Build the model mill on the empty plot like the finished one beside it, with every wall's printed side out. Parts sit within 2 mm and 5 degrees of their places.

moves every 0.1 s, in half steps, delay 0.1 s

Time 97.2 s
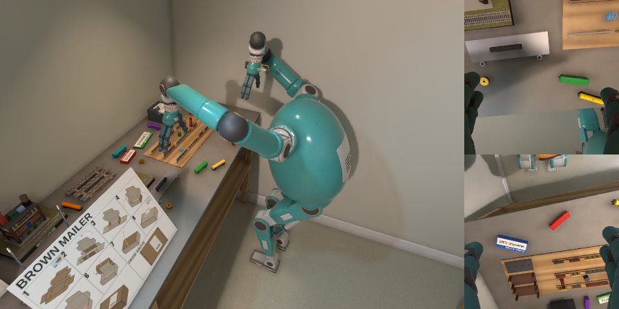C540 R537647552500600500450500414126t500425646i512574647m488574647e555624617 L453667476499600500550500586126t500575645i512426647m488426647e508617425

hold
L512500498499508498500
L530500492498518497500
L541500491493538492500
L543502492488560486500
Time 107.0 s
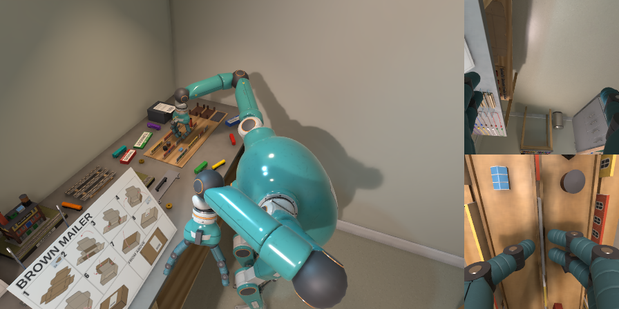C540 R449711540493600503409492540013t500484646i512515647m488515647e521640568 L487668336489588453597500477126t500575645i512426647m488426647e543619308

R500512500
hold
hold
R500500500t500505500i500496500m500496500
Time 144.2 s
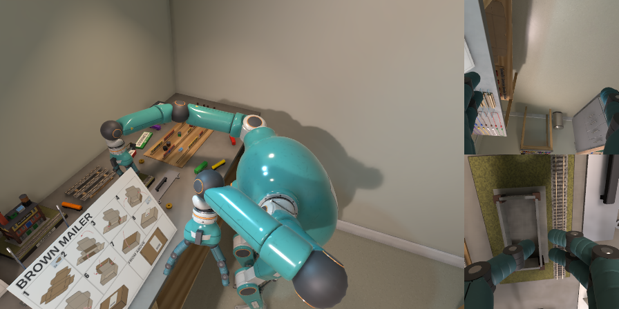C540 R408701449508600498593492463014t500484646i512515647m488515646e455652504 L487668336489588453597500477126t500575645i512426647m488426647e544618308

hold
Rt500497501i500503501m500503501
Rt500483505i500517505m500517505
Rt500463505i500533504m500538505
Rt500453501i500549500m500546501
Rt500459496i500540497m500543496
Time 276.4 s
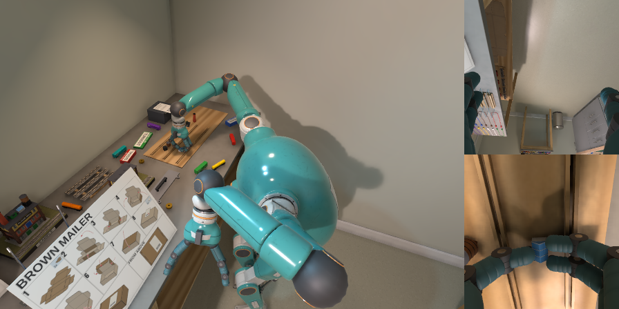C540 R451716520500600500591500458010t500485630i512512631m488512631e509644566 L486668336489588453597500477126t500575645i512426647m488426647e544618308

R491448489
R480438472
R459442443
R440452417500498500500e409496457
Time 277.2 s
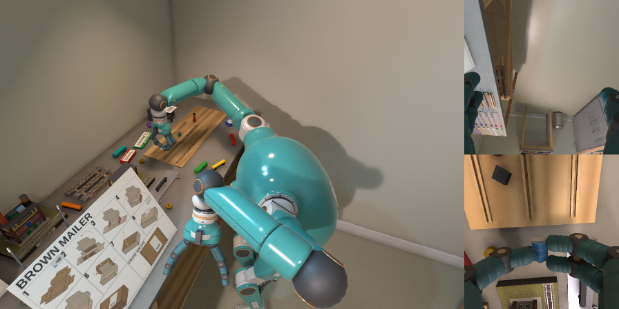C540 R431696492500600500592500460010t500485630i512512631m488512631e481642549 L487668336489587453597500477126t500575645i512426647m488426647e544618308

R428466401
R430468400499496503500
R432472403499496503500e441486400
R435480408501496502500
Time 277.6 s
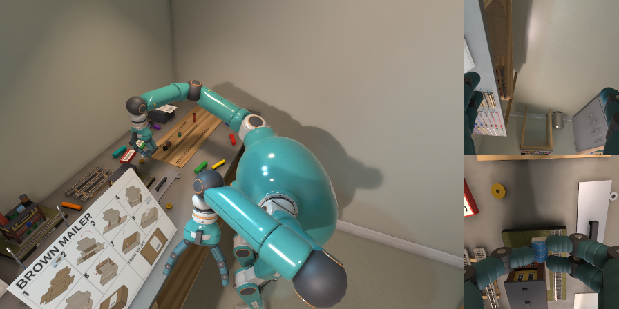C540 R416689471499600500593501463010t500485630i512512631m488512631e466640528 L486668336489587453597500477126t500575645i512426647m488426647e544618308

R442488418499496503500
R451498433499496503500
R465510453
R479520471
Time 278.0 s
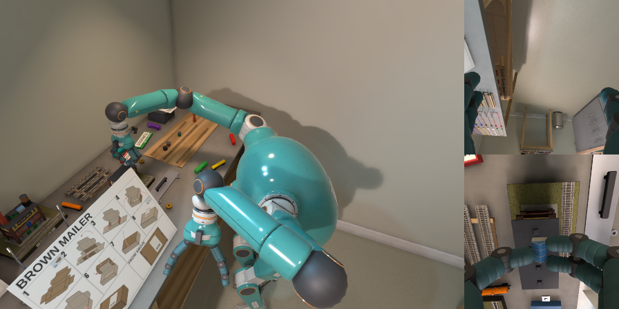C540 R406688456499600500594501466010t500485630i512512631m488512631e458640509 L487668335489588453597500477126t500575645i512426647m488426647e544618308

R489516488
hold
hold
hold
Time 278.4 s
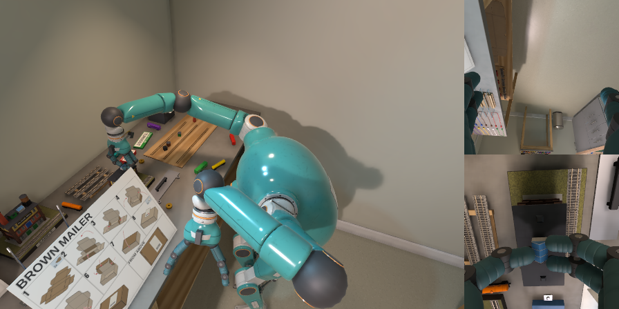C540 R404690454498600500594502466010t500485630i512512631m488512631e458641508 L487668336489588453597500477126t500575645i512426647m488426647e544619308

R501504502499500503500
R501510502
R501512502499502503500
R500512500499502503500
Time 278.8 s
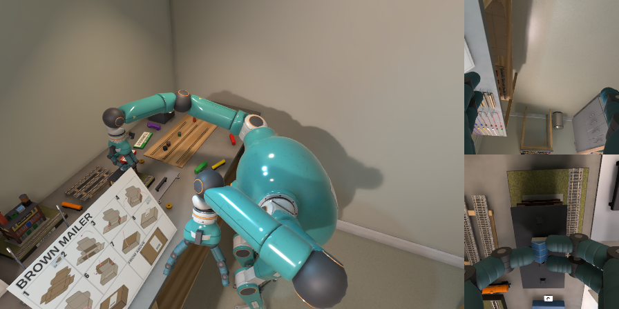C540 R404692454496600499594503465010t500485630i512512631m488512631e458642509 L487668336489588453597500477126t500575645i512426647m488426647e544619308

R500508500
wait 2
Rt500504497i500496498m500497498
Rt500502499i500499499m500499499
Rt500499500i500501500m500501500
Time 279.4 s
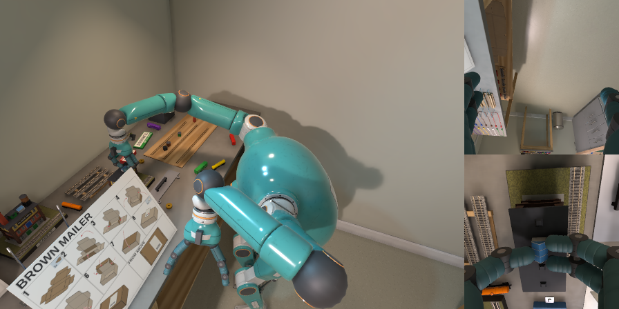C540 R404693454496600499594504465010t500485630i512512631m488512631e458642510 L487668336489588453597500477126t500575645i512426647m488426647e544619308

Rt500498500i500502500m500502500
Rt500496500i500504500m500504500
Rt500496500i500506500m500506500
hold
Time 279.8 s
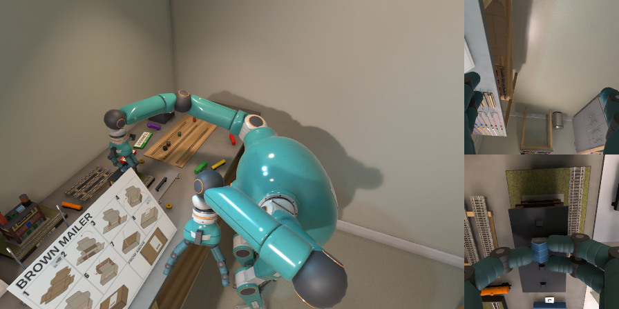C540 R404693454496600499594504465015t500482630i512514631m488514631e458642510 L487668336489588453597500477126t500575645i512426647m488426647e544619308

Rt500499500
Rm500501500
hold
R500498500
R500486500
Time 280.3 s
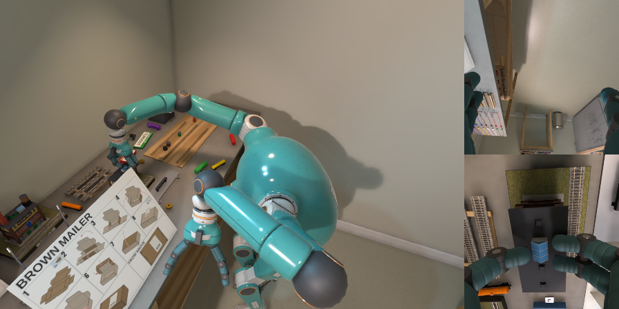C540 R404693454496600499594504465021t500480630i512518631m488518631e458642510 L487668336489588453597500477126t500575645i512426647m488426647e544619308

R500470500
R500458500
R500454500
R500470500
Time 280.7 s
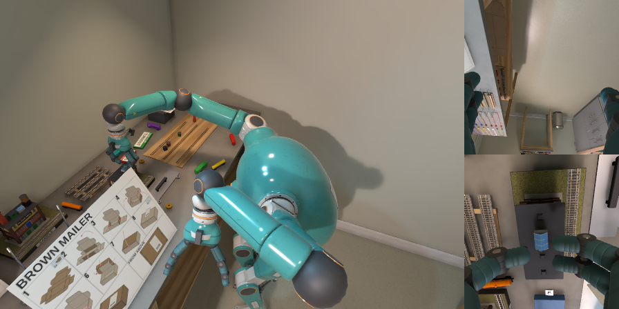C540 R404685454496600499594504465021t500480630i512518631m488518631e459639508 L487668336489588453597500477126t500575645i512426647m488426647e544618308

hold
R500500500
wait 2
Rt500494506i500506506m500506506
Rt500478515i500523515m500523515
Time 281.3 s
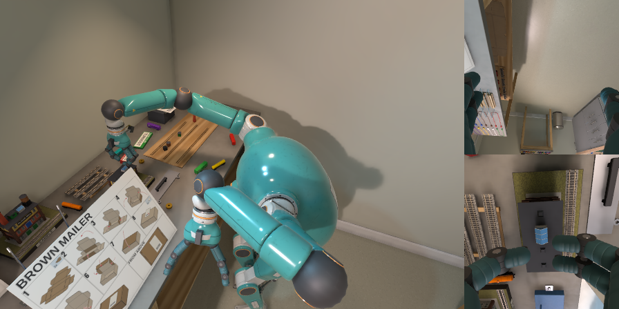C540 R404683454496600499594504465023t500479631i512519632m488519632e459638508 L487668336489588453597500477126t500575645i512426647m488426647e544619308

Rt500459517i500543517m500543517
Rt500457510i500548509m500548509
Rt500465501
Ri500517498m500517498
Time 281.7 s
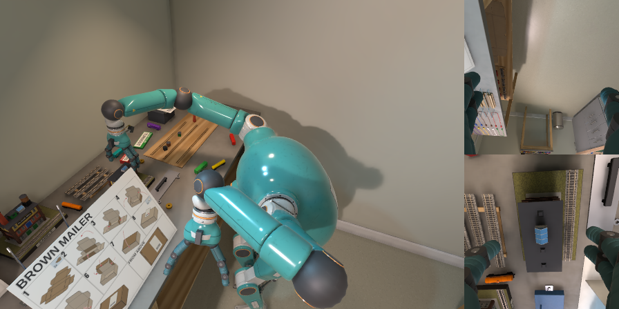C540 R404683454496600499594504465117t500434647i512568648m488568648e459638508 L487668336489588453597500477126t500575645i512426647m488426647e544619308

Rt500491498
Ri500502499
R500498500
R501484502
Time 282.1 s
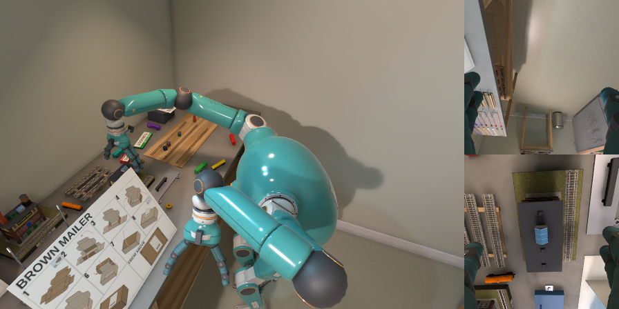C540 R404683454496600499594504465126t500425645i512573647m488574647e459638508 L487668336489588453597500477126t500575645i512426647m488426647e544619308

R503472505t500505500i500496500m500496500
R512476530t500506500i500495500m500495500
R523488558t500509500i500491500m500492499
R534506584500502500500t500511500i500488500m500490499
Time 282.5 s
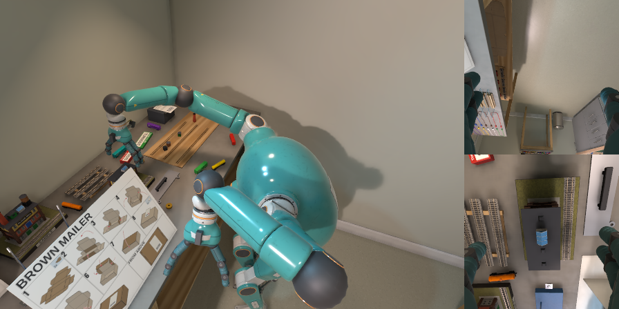C540 R407679461495600499594504465119t500431646i512568647m488568647e461636514 L487668335489588453597500477126t500575645i512426647m488426647e544619308

R541520601t500510500i500489500m500489500
R542528607501502497500t500508500i500489500m500488500
R543528609500504496500t500506500i500489500m500488500
R545528608t500505500i500489500m500489500e562508589
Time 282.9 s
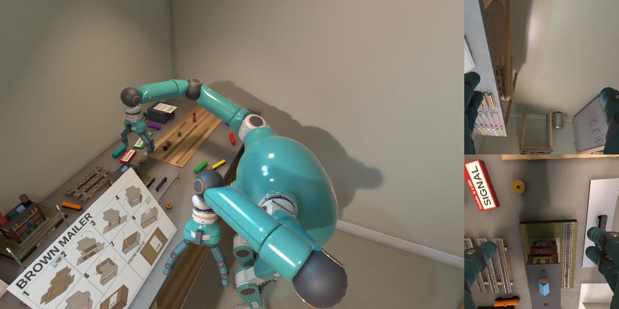C540 R416684484496600499593503463094t500442646i512554647m488554647e471639536 L487668336489588453597500477126t500575645i512426647m488426647e544619308

R545530608501504497500t500506500i500489500m500488500e567506582
R544530606t500507500i500488500m500488500e569510574
R545532608501504497500t500508500i500488500m500488500e572510567
R545530608t500509500i500488500m500488500
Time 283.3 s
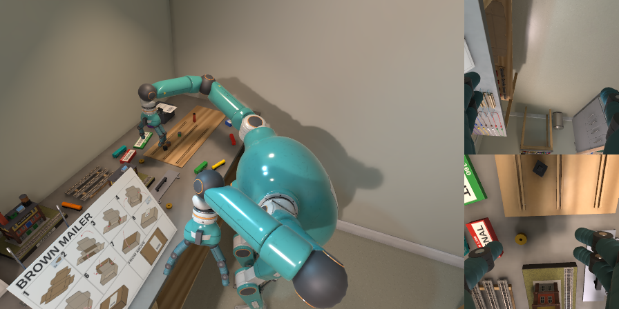C540 R425690507497600500592502460073t500450646i512540647m488540647e487641553 L487668336489588453597500477126t500575645i512426647m488426647e544618308

R545530608501502497500t500509500i500488500m500488500
R545530608501504497500t500509500i500488500m500488500
R541530605t500509500i500489500m500489500
R543528604501504497500t500512500i500494500m500495500
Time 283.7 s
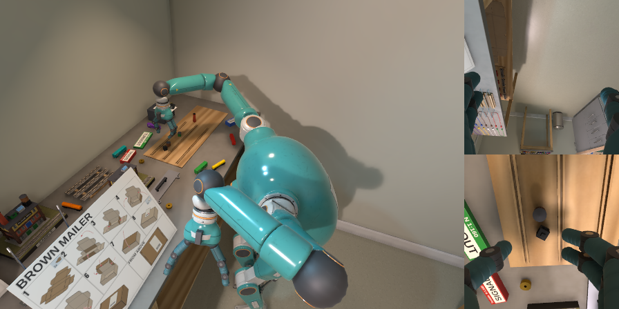C540 R435697531499600500591501458049t500461646i512527647m488526647e504642563 L487668336489588453597500477126t500575645i512426647m488426647e544618308

R540528599t500512500i500495500m500496500
R535528586499502498500t500512500
R529530571t500502499i500496499m500496499
R518532545502502499500t500504498i500495498m500494498
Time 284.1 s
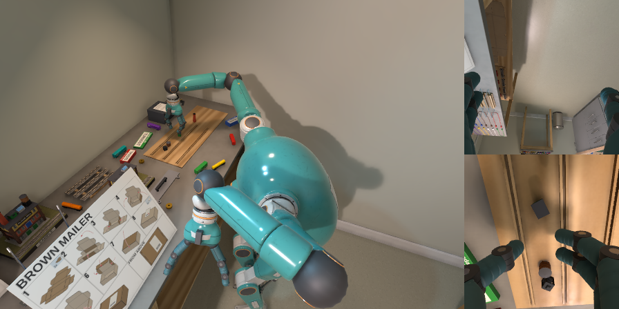C540 R442703550500600499590500457032t500473646i512522647m488522647e516642567 L487668336489588453597500477126t500575645i512426647m488426647e544618308

R509534525t500502500i500499500m500499500
R502522508t500506499i500498500m500498500
R501508502t500508498i500497499m500497499
Rt500501500i500502500m500502500
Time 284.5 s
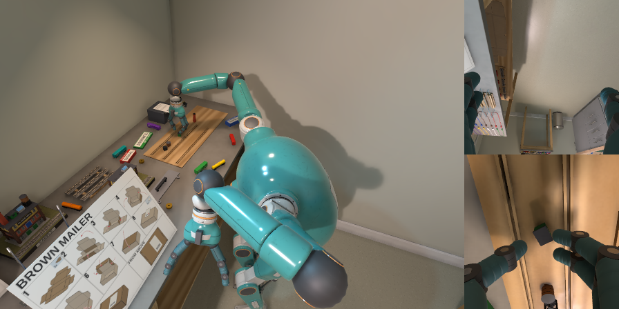C540 R444708553500600500590500456024t500478644i512519646m488519646e517642568 L486668336489588453597500477126t500575645i512426647m488426647e544618308

Rt500499501m500503501
R500502500i500504501
R500510500500498500500
R502518499500496500500
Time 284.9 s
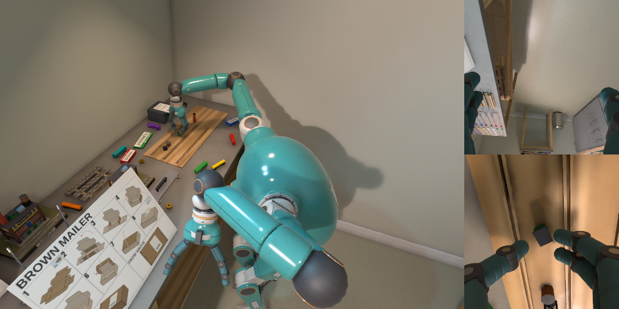C540 R444709553500600500590500457028t500477645i512522646m488522647e517642568 L487668336489588453597500477126t500575645i512426647m488426647e544618308

R502526499500496500500
R500528500
R499518498
hold
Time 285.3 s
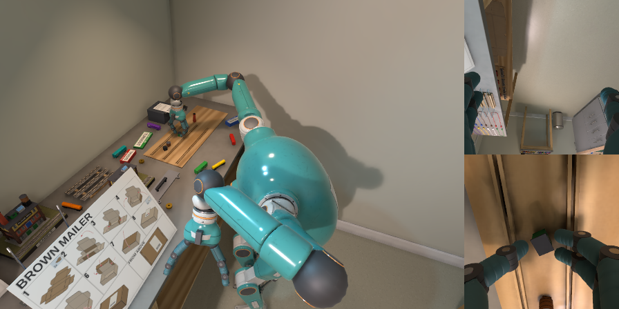C540 R444714553500600500591500458028t500477645i512522646m488522647e517643568 L487668336489588453597500477126t500575645i512426647m488426647e544618308

hold
Rt500504500i500496500m500496500
Rm500495500
Rt500504500i500496500m500495500
Rt500504500i500496500m500495500
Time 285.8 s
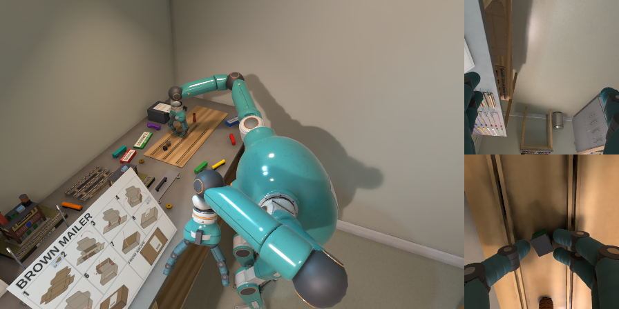C540 R444714553500600500591500458021t500480645i512519646m488518647e517643568 L487668336489588453597500477126t500575645i512426647m488426647e544618308

Rt500504500i500496500m500495500
Rt500504500i500496500m500495500
Rt500504500i500495500m500494500
Rt500504500m500494500
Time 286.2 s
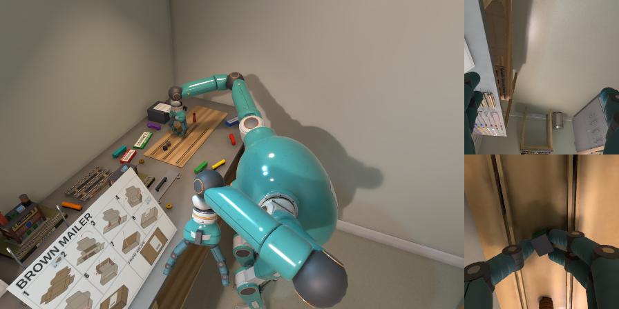C540 R444714553500600500591500458012t500484645i512515646m488513647e517643568 L487668336489588453597500477126t500575645i512426647m488426647e544618308

Rt500499500i500501500m500494500
Rt500499500i500501500m500494500
Rt500503499i500497499m500498499
Rt500508497i500493498m500497497
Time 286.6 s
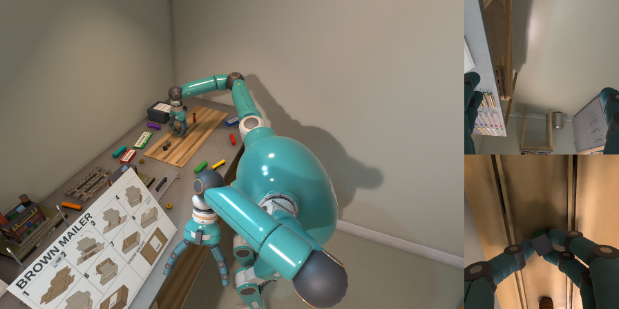C540 R444714553500600500591500458009t500484646i512515647m488507647e517643568 L487668336489588453597500477126t500575645i512426647m488426647e544618308

Rt500512496i500491497m500495497
Rt500511496i500490497m500495497
Rt500509496i500490496
Ri500488496
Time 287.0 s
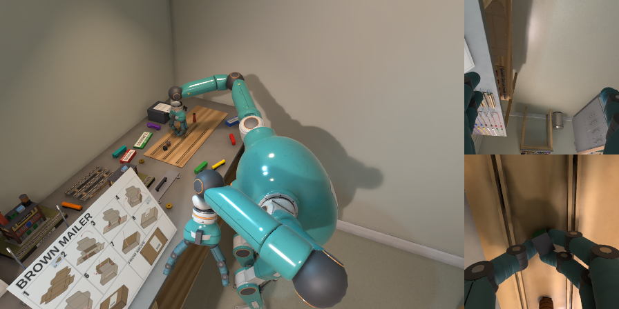C540 R444714553500600500591500458004t500488645i512514647m488504645e517643568 L487668336489588453597500477126t500575645i512426647m488426647e544618308

Rm500497499
hold
hold
R500482500t500506498i500492497m500500501
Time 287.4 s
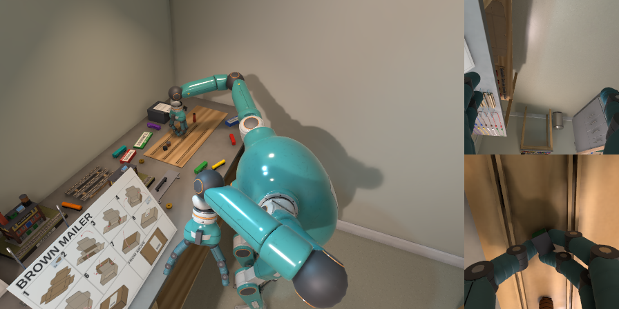C540 R444714553500600500591500458003t500488645i512514647m488504645e517643568 L487668336489588453597500477126t500575645i512426647m488426647e544618308

R501464497t500504499i500493498m500501501
R493446483t500503499i500494498m500502501
R484438463t500503499
R469446428500502500500t500502499i500495498m500502501
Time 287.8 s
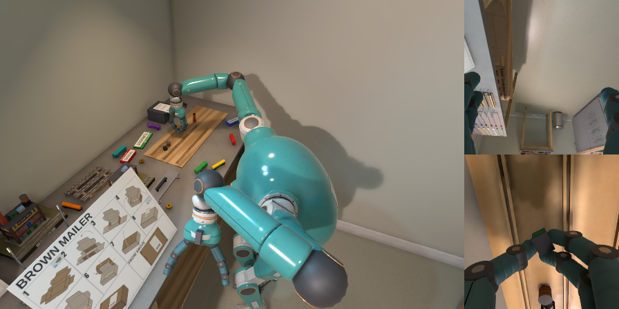C540 R443705551500600500591500458005t500487645i512514647m488505646e516642567 L487668336489588453597500477126t500575645i512426647m488426647e544618308

R458462400501504497500e430500477
R450470386501506497500
R447470381501510497500t500502499m500501500
R449474382501512497500
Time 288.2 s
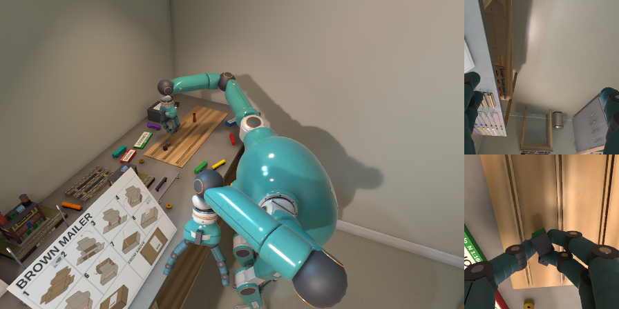C540 R434696529501600500589499455006t500487645i512514647m488506646e498642561 L486668336489588453597500477126t500575645i512426647m488426647e544619308

R449474382501512497500i500496499
R449472382501510497500
R449472382501510497500
R448472380501512497500t500502500e419486408
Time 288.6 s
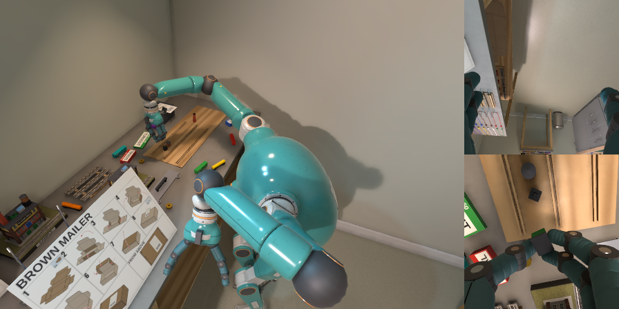C540 R423690503504600501585497448007t500486645i512514647m488507646e478641545 L487668336489587453597500477126t500575645i512426647m488426647e544618308

R449474382500512496500e428484401
R450474383499510498500
R450476383501510497500
R450478386501510497500
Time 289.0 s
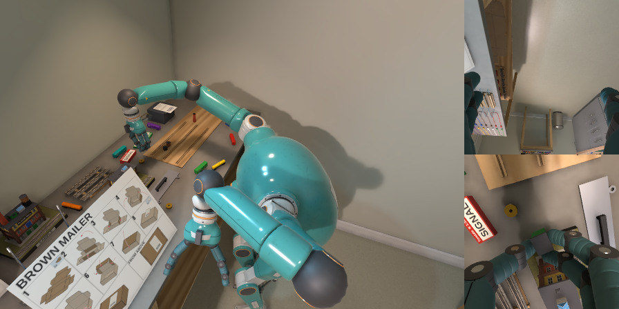C540 R412685477507600501580495440007t500486646i512514647m488507646e463639521 L487668336489588453597500477126t500575645i512426647m488426647e544619308

R453486389499510498500
R458494402500508500500
R464502419500506500500
R476514445
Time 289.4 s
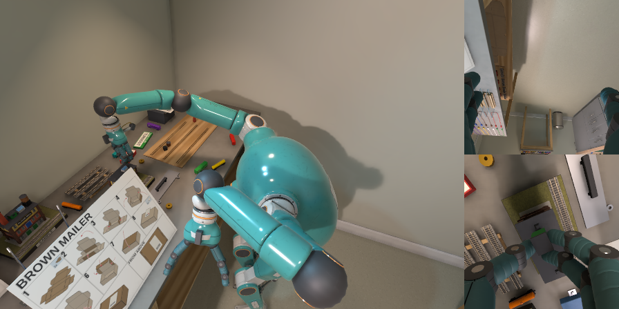C540 R403682454509600501576494435007t500486646i512514647m488507646e457639494 L487668335489588453597500477126t500575645i512426647m488426647e544618308

R485522465
R492516486
R496506497
hold
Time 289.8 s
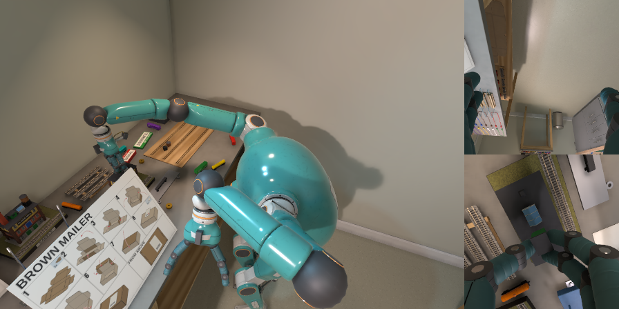C540 R400686447509600501575493435007t500486646i512514647m488507646e456641488 L486668336489588453597500477126t500575645i512426647m488426647e544619308

hold
R500508500
R501516497499500503500
R501520497
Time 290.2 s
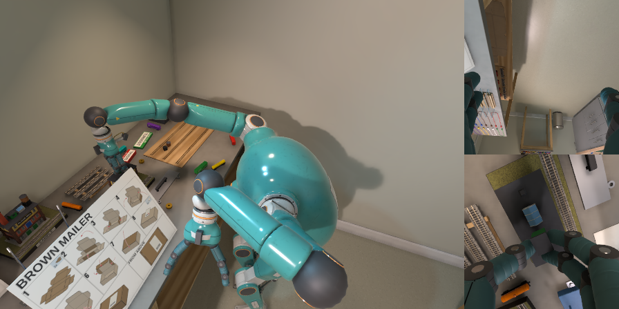C540 R400687447508600500575494434007t500486646i512514647m488507646e456642490 L487668336489588453597500477126t500575645i512426647m488426647e544619308

R500520500499498503500
hold
R500504500
hold
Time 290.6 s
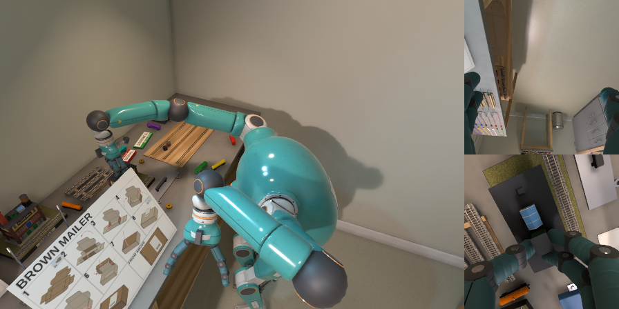C540 R400690447507600500576495435007t500486646i512514647m488507646e456643491 L487668336489588453597500477126t500575645i512426647m488426647e544619308

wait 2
Rt500501499i500498499
Rt500499500i500499500
Rt500498500i500502500m500502500
Rt500498500i500503500m500503500
